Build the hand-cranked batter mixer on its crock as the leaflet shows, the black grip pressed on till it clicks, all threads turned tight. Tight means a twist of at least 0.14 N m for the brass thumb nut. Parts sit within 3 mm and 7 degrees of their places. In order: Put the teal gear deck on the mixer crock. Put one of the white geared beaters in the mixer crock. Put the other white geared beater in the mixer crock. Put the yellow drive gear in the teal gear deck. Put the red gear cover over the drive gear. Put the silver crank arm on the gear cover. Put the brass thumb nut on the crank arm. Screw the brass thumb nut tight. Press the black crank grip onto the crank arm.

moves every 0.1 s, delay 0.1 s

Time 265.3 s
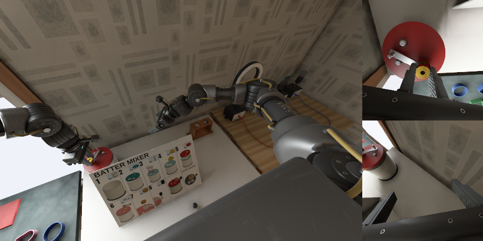C548 R463630362429569514519500598110e574573350 L394645314500600500506500400025e371540269

L499500499500557500500
L499500499500544500500
L499500499500523500500
hold
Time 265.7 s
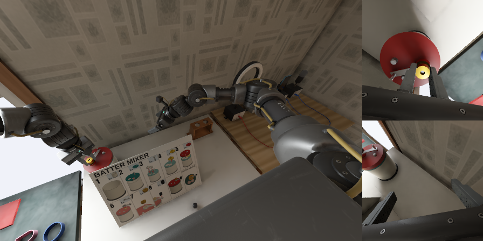C548 R463631362429569514519500598110e574573350 L394645314500600500441500420025e373536270

L499500500500501500500
hold
L499500499500500500512
hold
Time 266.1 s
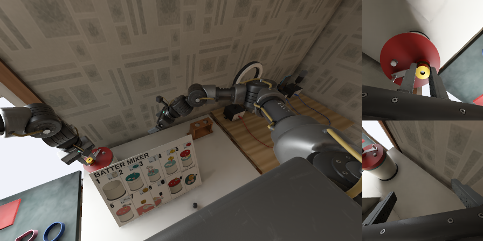C548 R463630362429569514519500598110e574573350 L394645314500600500438500421025e373536270

hold
hold
L501499500500496500500
L501499500500477500500
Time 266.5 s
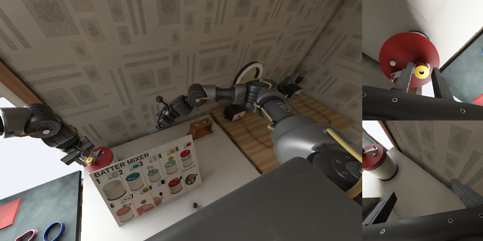C548 R463630362429569514519500598110e574573350 L394645314500600500439500421037e373536270

L501500500500456500500
L500500500500446500500
L500500500500444500500e496508497
L500500500500443500500
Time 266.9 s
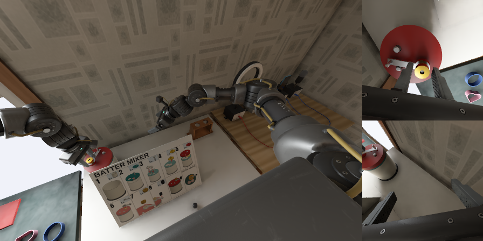C548 R463630362429569514519500598110e574573350 L394644314500600500496500400037e371539269

L500500500500443500500
L500500501500443500500
L500500500500443500500
L500500500500443500500
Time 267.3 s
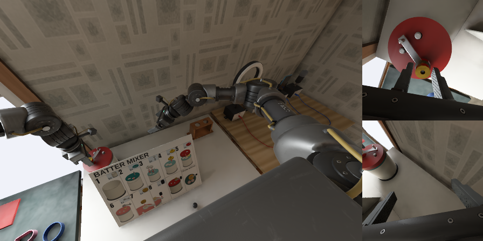C548 R463630362429569514519500598110e574573350 L394644314500600500570500429037e369543268

L500500500500443500500
L500500500500443500500e498508498
L500500499500444500500
L500500500500443500500
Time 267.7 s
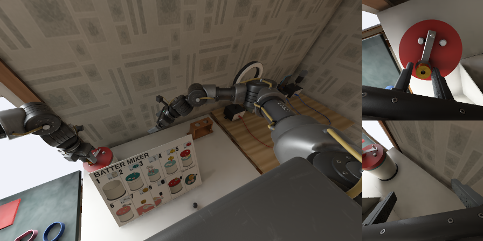C548 R463630362429569514519500598110e574573350 L394644314500600500600500502037e368547266

L500500500500443501500
Re500500500 L500500500500443500500e500503500
L501500500500443500500e500498501
L501500500500443500500
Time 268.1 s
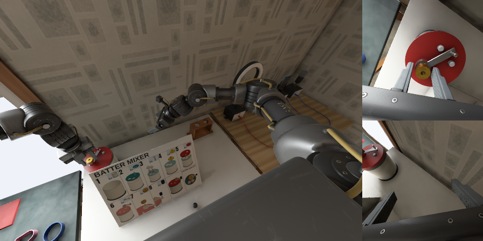C548 R463630362429569514519500598110e574573350 L394645314500600500566500575037e367551265

L501500500500443500500e500499501
L500500499500443500500
Re500500500 L500499500500443500500e500500500
L500500499500442500500e500498500
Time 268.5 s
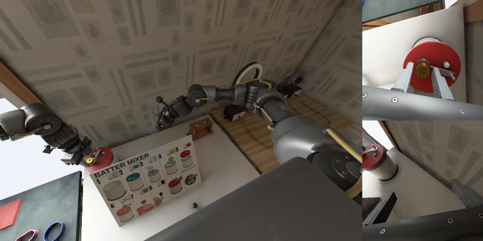C548 R463631362429569514519500598110e574573350 L394645314500600500491500600037e367551265

L500499500500443500500
L500500500500444500500e500500500
L500500500500443500500e500499501
L500500500500444500500
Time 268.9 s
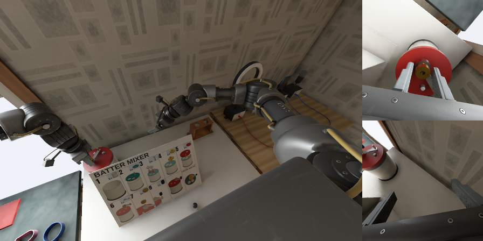C548 R463630362429569514519500598110e574573350 L394645314500600500421500561037e367551265

L500500500500443500500e500499501
L499500499500443500500
L500499500500443500500e499503500
L500500499500442499500
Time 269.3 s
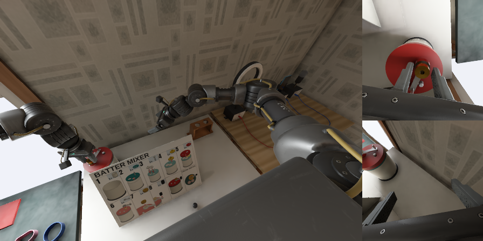C548 R463631362429569514519500598110e574573350 L394645314500600500401500484037e367551265

L500500500500447499500
L500500500500466500500
L500500500500486500500
hold
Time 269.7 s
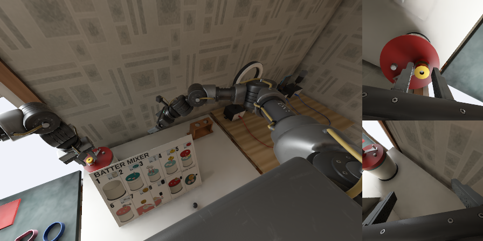C548 R463630362429569514519500598110e574573350 L394644314500600500428500430037e367554265

hold
hold
L500500500500501500463
hold
hold
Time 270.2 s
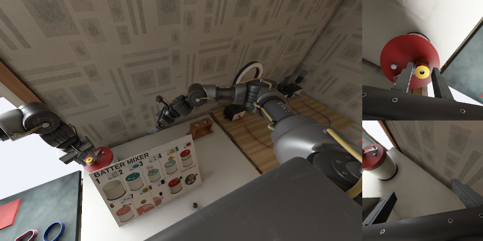C548 R463630362429569514519500598110e574573350 L394644314500600500428500430037e366554264

hold
hold
hold
L500500499500512500500e501493501
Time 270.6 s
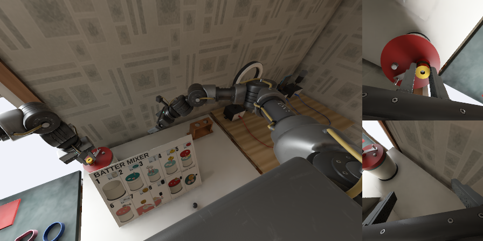C548 R463630362429569514519500598110e574573350 L394644314500600500428500430026e366554264

L500500499500534500500
L500500499500550500500
L500500499500556500500
L500500499500558500500
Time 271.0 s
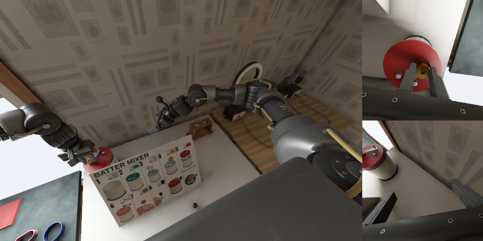C548 R463631362429569514519500598110e574573350 L394645314500600500403500474026e367552265

L500500499500557500500e502487503
L500500499500557500500
L499500499500557500500
L499500499500557500500
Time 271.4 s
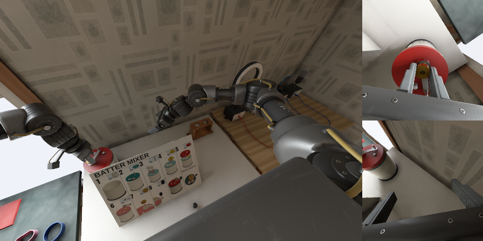C548 R463631362429569514519500598110e574573350 L394645314500600500415500553026e368548266

L499500499500557501500e503489503
L499500499500557501500
L499500499500557500500e504487503
L499500499500557500500
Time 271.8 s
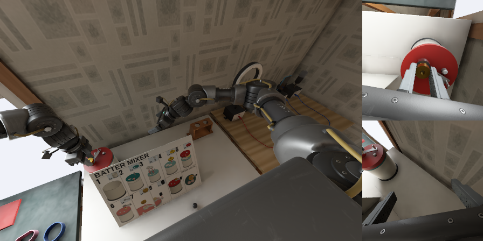C548 R463631362429569514519500598110e574573350 L394645314500600500481500598026e369545267

L499500499500557500500
L499500500500557500500e501498501
L499500500500557500500
L499500500501557500500e500502500
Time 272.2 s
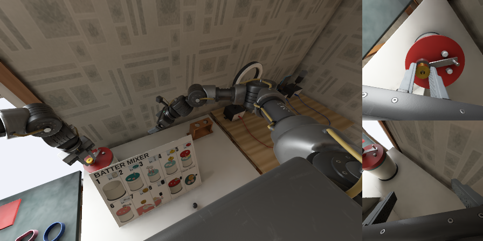C548 R463631362429569514519500598110e574573350 L394645314500600500558500581026e370541269

L500500499501557500500
L500500499500557500500e499502499
L500500500500557500500
L500500500500557500500e500501500
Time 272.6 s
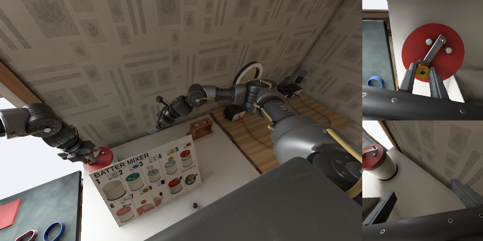C548 R463631362429569514519500598110e574573350 L394645314500600500599500513026e371541268

L500500500500557500500
L500500500500558500500e499501499
L500500499500557500500
L500500499500557500500e499500499
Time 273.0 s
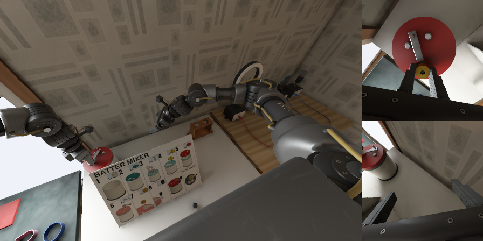C548 R463630362429569514519500598110e574573350 L394644314500600500577500436026e371540269

L500500499500557500500e498503499
L500500499500556500500
L500500499500557500500
L500500499500558500500
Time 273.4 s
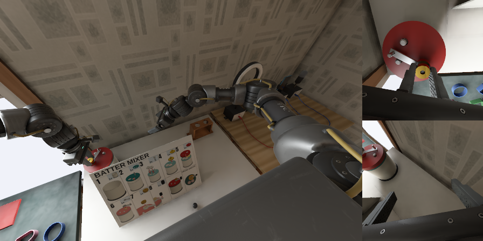C548 R463631362429569514519500598110e574573350 L394645314500600500506500400026e371541269

L500500499500557500500
L500500499500545500500e508488505
L500500499500523500500
hold
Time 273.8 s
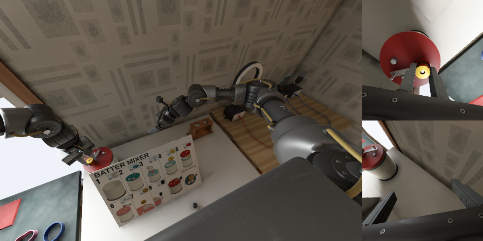C548 R463631362429569514519500598110e574573350 L394645314500600500440500420026e373536270

hold
hold
L500500499500500500511
hold
hold
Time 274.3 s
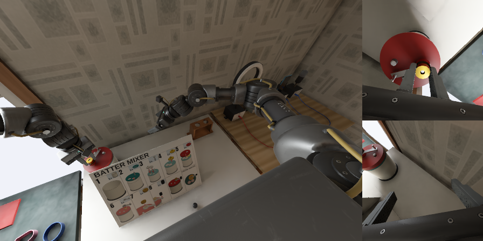C548 R463630362429569514519500598110e574573350 L394645314500600500439500421026e374535271

hold
L500500500500496500500
L500500500500477500500
L500500501500456500500
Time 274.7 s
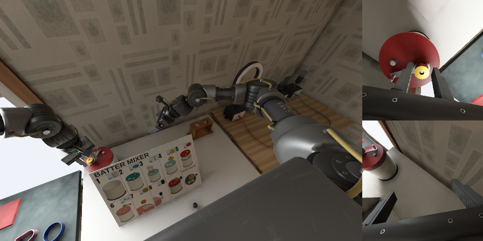C548 R463630362429569514519500598110e574573350 L394645314500600500443500418037e374535271

L500500500500445500500
L500500500500443500500
L500499500500443500500
L500500500500443500500
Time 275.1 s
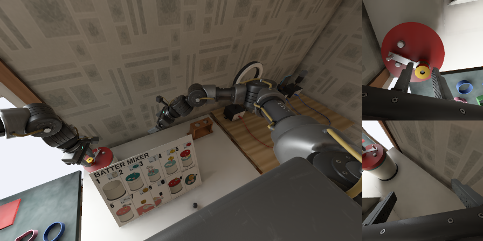C548 R463630362429569514519500598110e574573350 L394645314500600500516500401037e371540269

L500500500500443500500
L500500499500444500500e495509496
L500500500500444500500
L500500500500444500500
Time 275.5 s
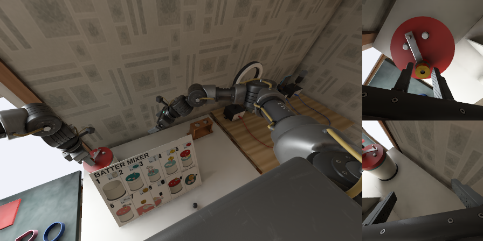C548 R463631362429569514519500598110e574573350 L394645314500600500583500444037e369545267

L500500500500443500500
L500500500500443500500
Re500501500 L500500500500442500500e498507498
L500500499500442500500
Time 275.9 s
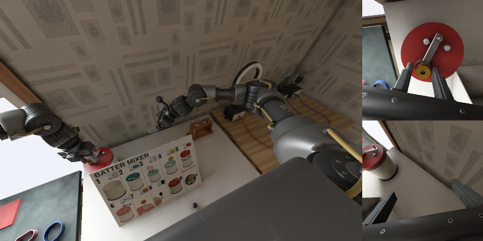C548 R463631362429569514519500598110e574573350 L394645314500600500597500523037e368550266

L500499500500443500500
Re500501500 L500500500500443500500e501501501
L500500500500444500500
L501500500500444500500e501496501
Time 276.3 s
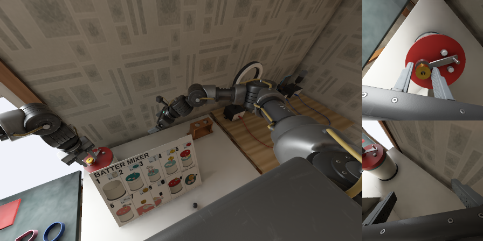C548 R463630362429569514519500598110e574573350 L394645314500600500550500587037e367551265

L501500499499443500500
Re500501500 L500499500500443500500e501500501
L500500500500443500500e500498501
L499500500500443500500
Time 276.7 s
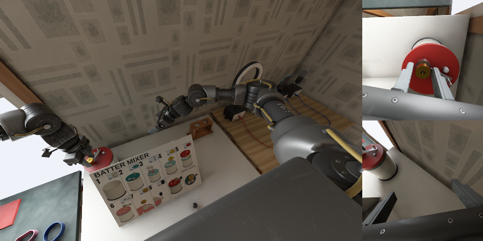C548 R463631362429569514519500598110e574574350 L394645314500600500471500596037e367551265

L500500500500443500500e500500500
Re500498501 L500501499500443500500e501498501
L500499500500443500500
L501499500500443500500e500499501
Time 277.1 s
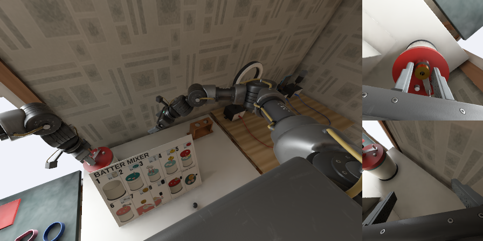C548 R463630362429569514519500598110e574573350 L394645314500600500410500544037e367551265

L500501499500443500500
L500499500500443500500e499503500
L500500500500443500500
L500499500500446500500
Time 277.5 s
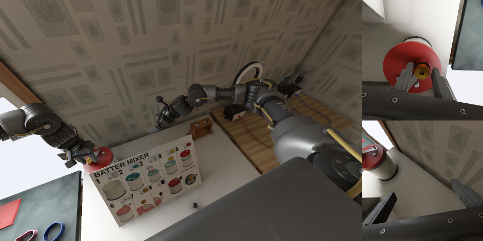C548 R463630362429569514519500598110e574573350 L394645314500600500406500465037e367552265

L500500500500465500500
hold
L500500500500498500500
hold
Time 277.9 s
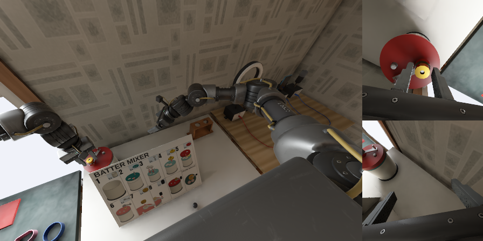C548 R463630362429569514519500598110e574573350 L394645314500600500429500430037e367554265

hold
L500500500500500500463
hold
hold
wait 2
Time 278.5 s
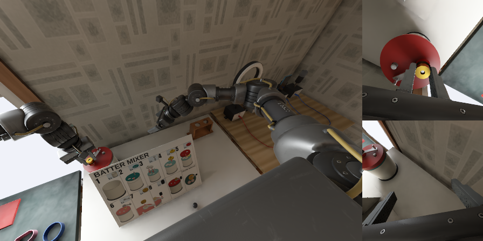C548 R463630362429569514519500598110e574573350 L394645314500600500429500430027e367554265

hold
L500500499500512500500e500496501
L500500499500534500500
L500500499500551500500e501490502
L500500499500557500500
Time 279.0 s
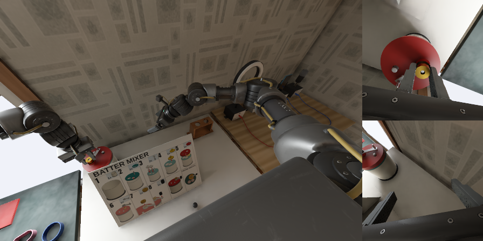C548 R463629362429569514519500598110e574572350 L394643314500600500416500446027e367552265

L500500499500557499500
L500500499500557500500e502491502
L500500499500557500500
L500500499499557500500e504488504
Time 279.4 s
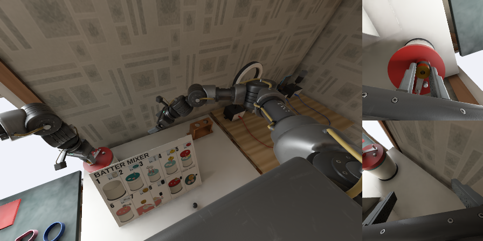C548 R463631362429569514519500598110e574573350 L394645314500600500403500525027e368550266

L500500499500557500500
L499500499500557500500
L499500499499556500500e506488505
L499500499500557500500
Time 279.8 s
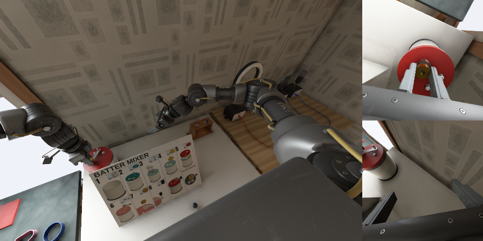C548 R463630362429569514519500598110e574573350 L394645314500600500452500588027e369545267

L499500499500557500500
L500500499500557501500
L499500499500557501500e502497502
L499500499500557500500e501500501
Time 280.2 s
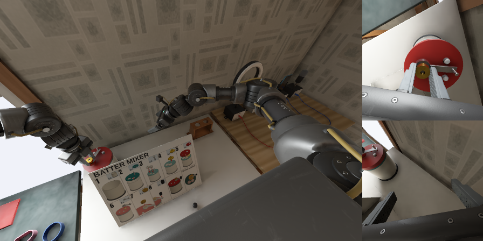C548 R463630362429569514519500598110e574572350 L394644314500600500532500595027e371540268

L499500499500556500500e500501500
L500500500500556500500
L500500500500557500500e499503500
L500500500500558500500
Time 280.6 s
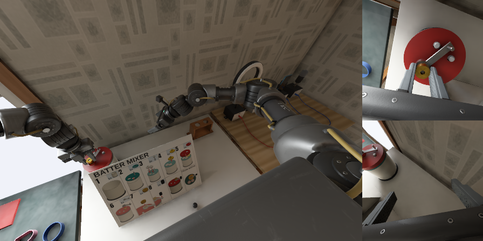C548 R463630362429569514519500598110e574573350 L394645314500600500590500543027e371540269

L500500500500557500500e500500500
L500500499500557500500
L500500499500557500500e499503499
L500500499500556500500
